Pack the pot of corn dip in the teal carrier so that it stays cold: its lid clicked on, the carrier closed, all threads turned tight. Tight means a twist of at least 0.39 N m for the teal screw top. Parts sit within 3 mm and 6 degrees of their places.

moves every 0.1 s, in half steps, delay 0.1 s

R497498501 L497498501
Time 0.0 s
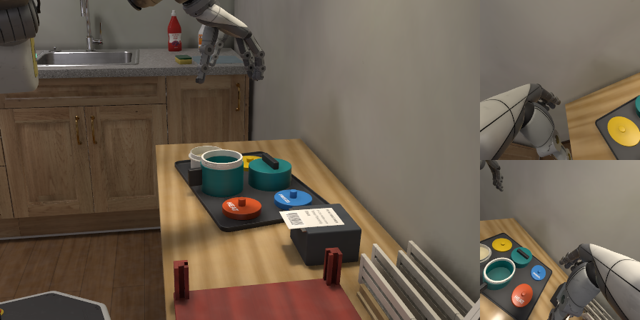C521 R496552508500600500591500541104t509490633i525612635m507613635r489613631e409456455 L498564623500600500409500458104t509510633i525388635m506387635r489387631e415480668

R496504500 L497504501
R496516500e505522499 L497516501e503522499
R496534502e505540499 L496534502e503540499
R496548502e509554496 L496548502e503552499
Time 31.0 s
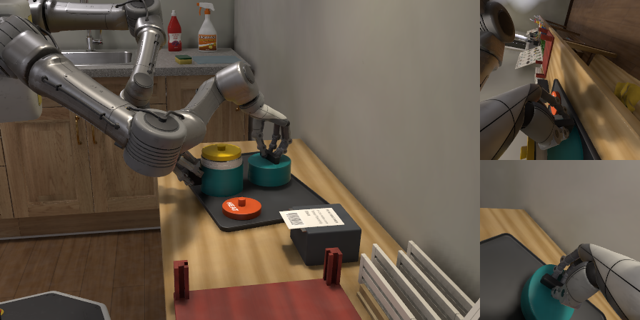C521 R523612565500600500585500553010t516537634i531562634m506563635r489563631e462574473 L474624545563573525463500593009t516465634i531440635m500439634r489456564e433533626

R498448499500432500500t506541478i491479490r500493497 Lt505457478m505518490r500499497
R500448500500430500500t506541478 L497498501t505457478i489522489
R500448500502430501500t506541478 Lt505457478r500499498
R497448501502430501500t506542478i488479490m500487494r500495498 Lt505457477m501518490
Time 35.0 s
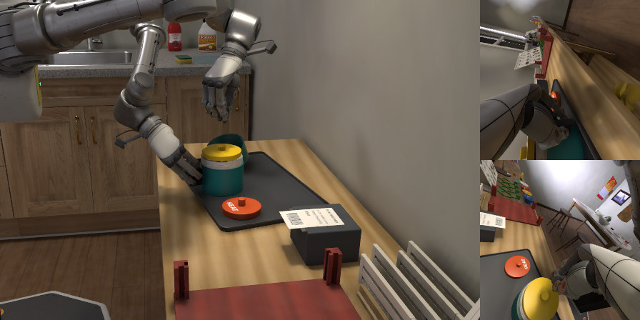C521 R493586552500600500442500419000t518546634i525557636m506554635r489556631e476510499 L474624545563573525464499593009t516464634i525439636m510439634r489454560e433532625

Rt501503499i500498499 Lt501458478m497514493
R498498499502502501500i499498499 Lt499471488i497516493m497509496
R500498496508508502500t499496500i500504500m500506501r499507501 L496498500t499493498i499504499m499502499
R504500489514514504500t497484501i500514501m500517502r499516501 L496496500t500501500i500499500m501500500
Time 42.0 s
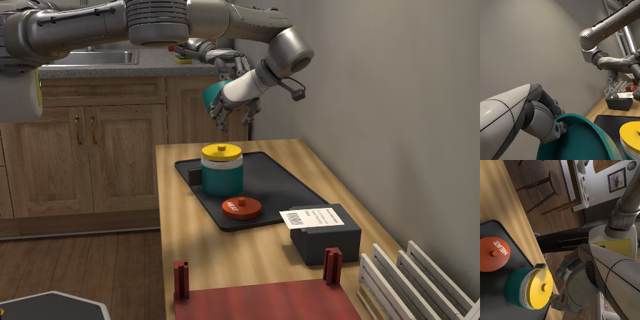C521 R501588541489582557404507472035t514525634i525577635m507577636r489577631e466519470 L504577597536577447422556528000t517456634i525443636m507444635r489453560e408527689

L489474512456518484500t505459476e509468484
R498492508503500499500 L492478514457518482500t505459476
R499484518510500503500e508516507 L494480515456518480500t505459476
R503474527519500507500e509530505 L496482511457516478500t505459476
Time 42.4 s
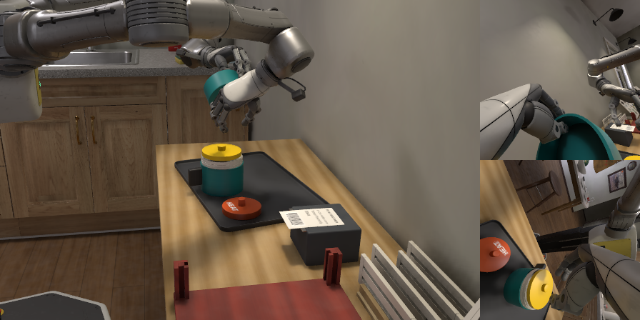C521 R501586542489580559404507472035t514525634i525577635m507577636r489577631e466520470 L504570599537549421434574515000t517456634i525443635m507444635r489453560e409527689

R506464534528498507500e510544503 L498482508456514477500t505459476
R507454543536498509500e513546510 L496482507456512477500t505459476
R508450551542498511500e518550517 L496480507456510477500t505459476
R507446557546498513500e519560523 L497482510457508475500t505459476
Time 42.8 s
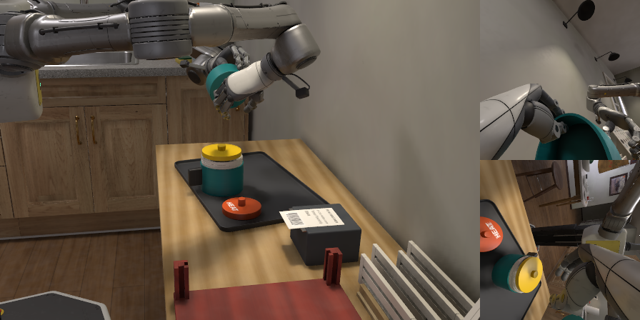C521 R502579550484566573404507472035t514525634i525577635m507577636r489577631e468528471 L503565600535521408446584499000t517456634i525443635m507444635r489453560e411542687

R507446560546498513500e518566524 L498484508460506477500t504459476
R505454563542500511500e518570529 L498488503465506480500t504459476
R500464564536500509500e519564536 L497486501472504484500t504459476
R494480563528500507500e518570540 L496494500478502490500t504460476
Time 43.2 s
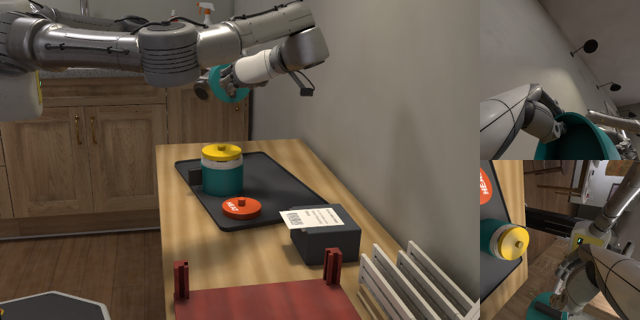C521 R504568563479540589404508474036t514525634i525577635m507577636r489577631e471541476 L503561601531492405459589479000t517456634i525443635m507444635r489453560e414555681

R490488561518500506500e513560537 L498490503483500493500t504460476
R487500550510500503500e511544534 L496494502491500495500t504460476
R489504535e509532528 Lt504460476
R493502519e505522519 L496496500498500499500t504460477
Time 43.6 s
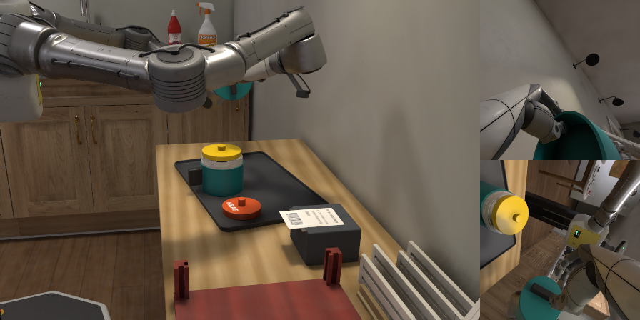C521 R503566574477529593404507474036t514525634i525577635m507577636r489577631e473550481 L503560602530482406463588471000t518456634i525443636m507444635r489453560e414559679

R495500509 Lt504460477
L497496501t504460477
L497496501t504460477
Lt504460477
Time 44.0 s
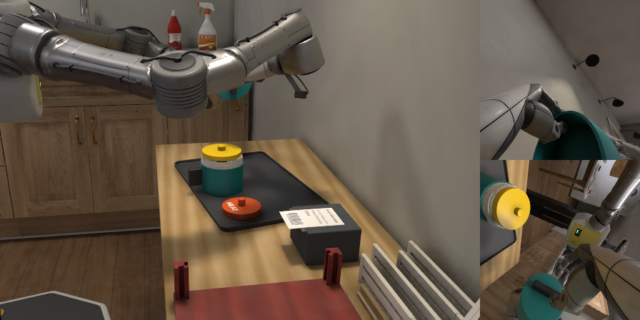C521 R503566576478529593404508474036t514525634i525577635m507577636r489577631e473551482 L503560602530481406463588471000t518456634i525443636m507444636r489453560e415559678

Lt504460477
R495498501501502498500 Lt504460477
R492504507505504499500 Lt503460477
R489510512513506498500e496534500 Lt503460477
R486518520519508499500e489556498 Lt503460477
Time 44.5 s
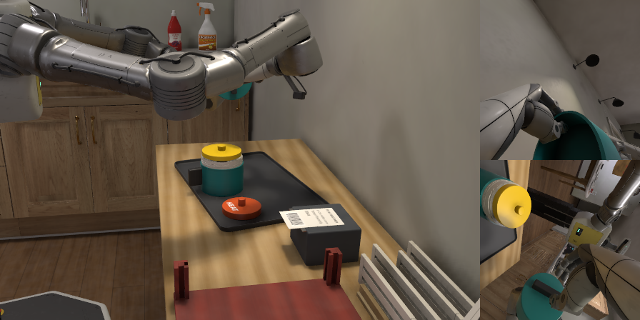C521 R502567577480525595403509477036t514525634i525577635m507577636r489577631e472554480 L503560602530481406463588471000t518456634i525443636m507444636r489453560e415559678

R482520527522510499500t500502500i500499500m500498500r500498500e487568502 Lt503460477
R483518534519508499500t501505500i500496500m500494500r500495500e489566512 Lt503460477
R484512539512506500500i500496500e495556525 Lt503460477
R488506537t501504500i500496500m500494499r500495500e499542530 Lt503460477
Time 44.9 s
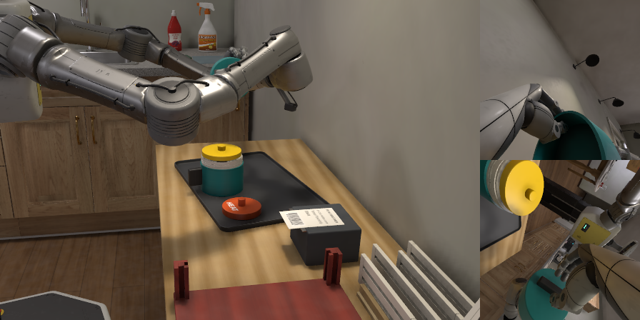C521 R499571585486513598402512484026t515529634i525573635m507571636r489573631e469566481 L503560602530481406463588471000t518456634i525443636m507444636r489453560e415559678

R491502527t500503500i500496500m500494499r500495500e503526527 Lt503460477
R495500516t500503500i500496500m500495500r500495500e504514521 Lt503460477
Rt500503500i500496500m500496500r500495500 Lt503460477
Rt500503500i500495500m500496500r500495500 Lt503460477
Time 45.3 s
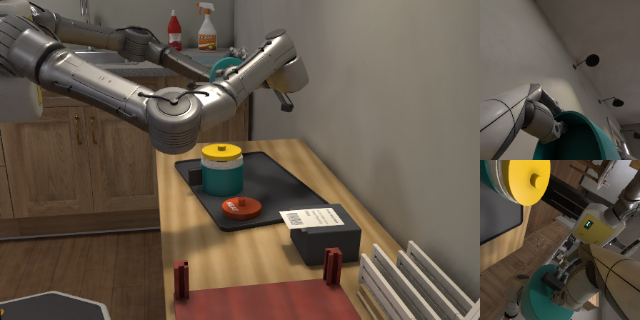C521 R499572587486513598402512484018t516533634i525568635m507565635r489566631e470570484 L503560602530481406463588471000t518456634i525443636m507444636r489453560e415559678

Rt501503500i500495500m499500500r500495500 Lt503461477m498520488
Rt501504500i500495500m500501500r500495500 Lt503461477
Ri500495500r500499500 Lt503461477
Rt500507498i499496498m500497499r500498499 Lt503461477
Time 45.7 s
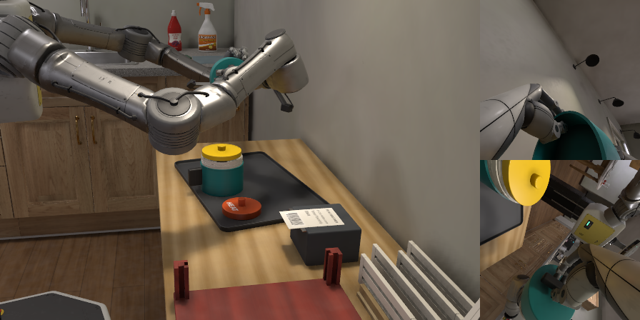C521 R499572587486513598402512484014t516535634i525564636m506566635r489564632e469570484 L503560602530481406463588471000t518456634i525443636m506444636r489453560e415559678

Rt502523491i498488495m500492497r500495498 Lt503461477
Rt505537482i497480490m500488495r500493497 Lt501469484i496517492m499516491
Rt505540479i497477489m500488494r500493497 Lt500489496i499506498m500505497
Rt505539479i496476489m499488494 Lt500501500i500499500m499500500
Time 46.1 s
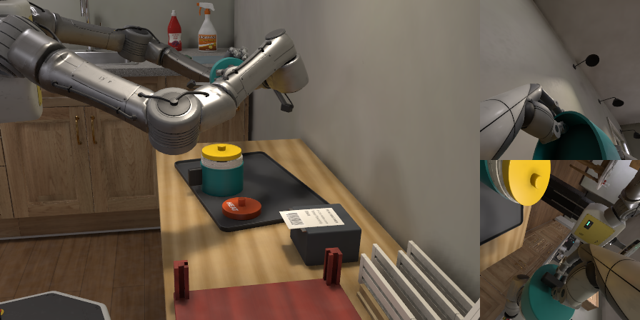C521 R499572587486513598402512484010t516538633i524563635m507564634r489563631e470570484 L503560602530481406463588471000t517457634i526443636m507443636r489453560e415559678

Rt505539480 Lm499499500
Rt505539480m499488495 Li499499500m500499500
Rt505539480 Lt500499500m500499500
Rt505540479i494477490 Lt500501500i500497500m500497500
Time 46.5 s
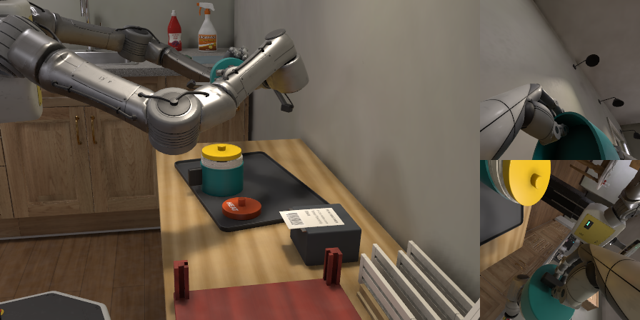C521 R499572587486513598402512484009t516537634i527563635m507563635r489563631e470570484 L503560602530481406463588471002t517459634i525441636m506441636r489453560e415559678

Rt505540479 Lt499506499i500494499m500492499r500501503
Rt505540479 Lt498511499i500491499m500490499r500501506
Rt505541478i491481490 Lt498514499i500489500m501489500r500501506
R496496500t506542479 Lt498511500i501489500m501490500r500501506
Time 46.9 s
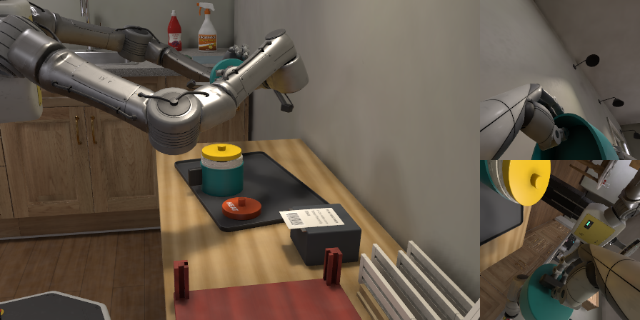C521 R499572587486513598402512484010t516537634i527562635m507563635r489564631e470570484 L503560602530481406463588471025t515471633i525430635m506430635r489455566e415559678

Rt506541478i492480490 Lt498509500i501489500m501490500r500502505
Rt505540479i496477489 Lt499504501
Rt505540479 Lr500501502
Rt505540479
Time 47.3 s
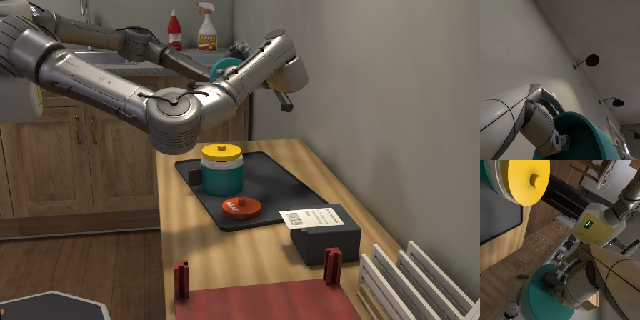C521 R499571587486513598402512484010t516537633i526563635m507563635r488563631e469570484 L503560602530481406463588471040t514477634i526421635m507421635r489457571e415559678

Rt505540479
Rt505540479
Rt505540479
Rt505540479 L495498504
Rt505540479 L492500526
R497498498t505540479 L485504549503500499500
R499496486499500497500t505540479i495476488e498508503 L468508567510498499500
R499492469496500495500t505540479e495512497 L451510564520494498500
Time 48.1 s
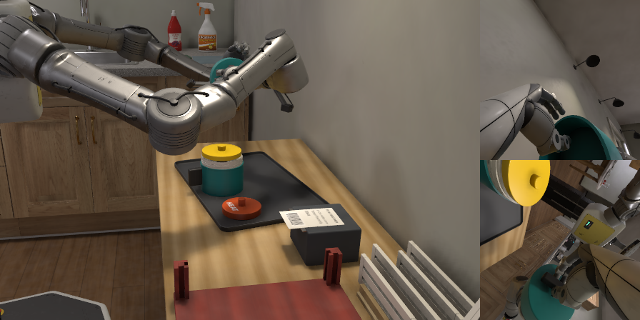C521 R499572587486513598402512484010t516537633i526563635m507563635r488563631e469570484 L502561608530483406463589472040t514477634i526421635m507421635r489457571e411557684

R499492458485498489500t505540479e495504493 L430510529535490495500
R495492456475496483500t505539479e501490494 L415508488548488493500
R494494462468496479500t505539479 L407508465552488493500
R493494468465494477500t505539479 L407512458555488492500
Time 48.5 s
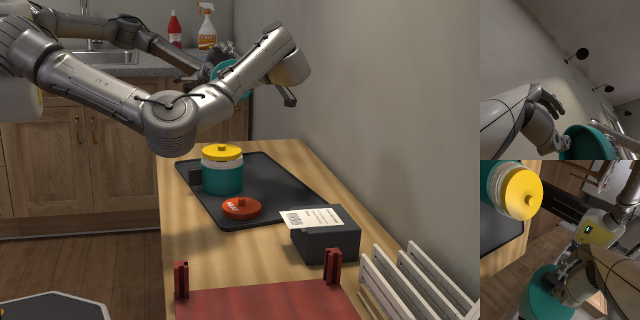C521 R499571578486526595404518481009t516537633i524563635m507563635r488562631e468568480 L488564612537506407468594493040t514477634i526421635m507421635r489457571e399545699

R491494472463492476500t505539479e515442495 L411514454555488492500
R491496472460492477500t505539479e515434495 L419516449558490492500
R491496472460492477500t505539479 L428524440557490493500e481454512
R493496473462490478500t504539479 L439528433557490493500e489490507
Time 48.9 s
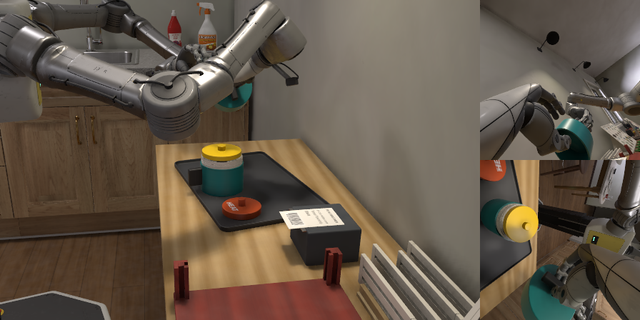C521 R498572571488556582410528468009t516538633i524564635m507563635r488562631e471556478 L470570601548542423472591531040t514477634i526421635m507421635r489457571e391535706

R493498475467488481500t504539479m499488494 L450534430551492495500e487556506
R493498480468490484500t504539479e513456514 L458536429547496495500e484632500
R492498482468490484500t504539480e512442511 L467540425545496494500e495672476
R490498478465486485500t504539480e511432513 L479548416550492494500e530650444
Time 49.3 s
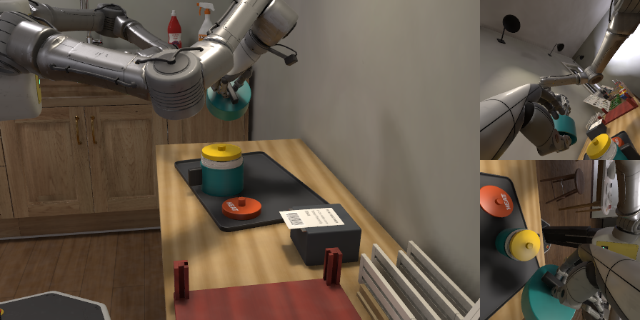C521 R497573565491575565416530454009t516538633i523564635m506563635r488562631e473546479 L462579587553564444473575560040t514477634i526421635m507421635r489457571e388558705

R492498474463484484500t504539480e511426518 L486550404552490493500e569586420
R491502472462484483500t504539480r501496499e509432524 L493554397553488491500e599526405
R492506474461484484500t504539480e509440528 L493556397553488491500e617478392
R490510478460484486500t504539480e510444536 L491556396554490494500e620464371
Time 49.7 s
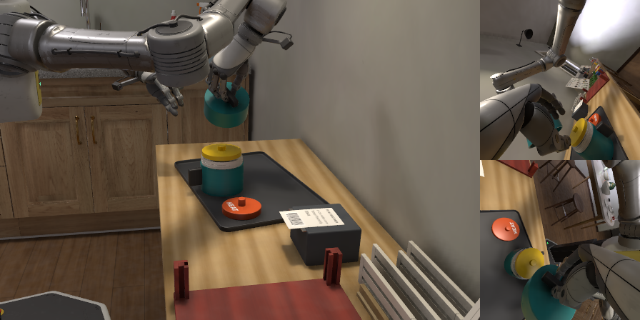C521 R496575559494591542426524437009t516538633i523564635m506563635r489562631e474532483 L460592568560576474471550581040t514477634i526421635m507421635r489457571e405568687

R489516482461482487500t503539480r500495498e509450540 L493558397555490497500e620444352
R490520485463482488500t503539480e510456543 L494562398555492497500e613414332
R489524487466484492500t503539480e509464544 L500566408551492495500e595396324
R490526490470486492500t503539480e509472544 L511568425547492495500e567402331
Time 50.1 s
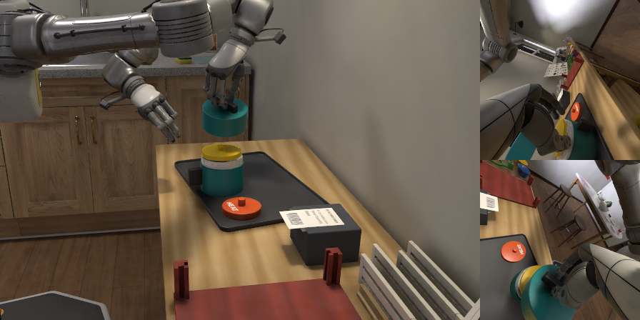C521 R495579555497598519435513425009t516537633i523564635m506563635r489562631e476522490 L460604551562578503468522592040t514477634i526421635m507421635r489457571e427553654

R490524494475490495500t503539480e508482539 L518560448537494496500e537430360
R492520498480492495500t503539480e508490535 L518542469526496499500e518456404
R495516501486494496500t503539480e506494526 L511524485514498499500e507474444
R495510501t503539480e503494518 L503510495
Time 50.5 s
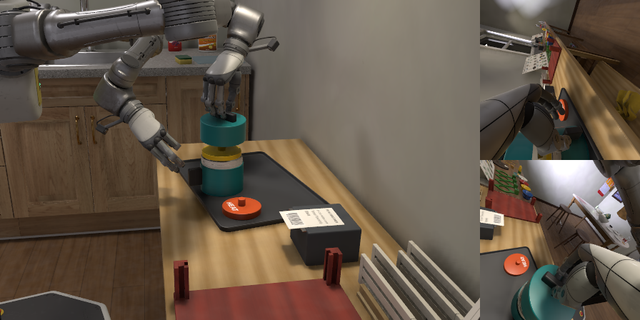C521 R494585552500600502441501419009t516537633i523564635m506563635r489562631e477519497 L464615542563574524464501593040t514477634i526421635m507421635r489457571e433542633

R496502500498498499500t503539480e501492510
Rt502539480 L498498499
R497496501t502539480
Rt502539480
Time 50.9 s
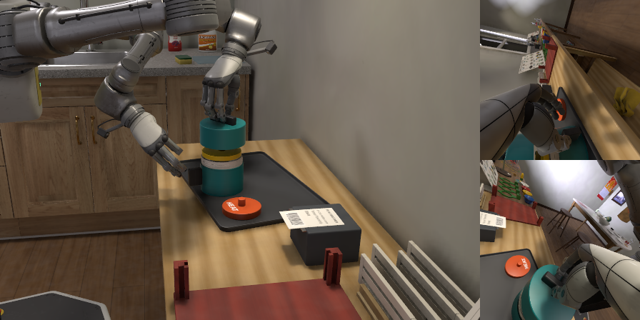C521 R494586552500600500442500419009t516537633i523564635m506563635r489562631e477517497 L464616542564573525464500593040t514477634i526421635m507421635r489457571e433542632

Rt502539480
Rt502539480 L504502505t501496500i500502500m500503500
Rt502539480 L520514509t501494500i500504500m500505500
Rt502539480 L531524513t501494500
